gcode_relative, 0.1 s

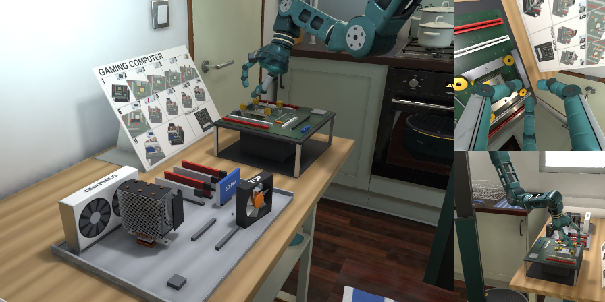R 403 -393 178, 44 -37 -81, 5 -90 44, 30, tips 0 -24 152, 20 12 153, -20 12 152. Base. Camera 487 759 488, 0 -91 -41, -100 0 0

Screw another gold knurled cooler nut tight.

G91 G1 X2.5 Y1.5 Z-0.2 A-3.7 B3.2 C6.5 S30.7
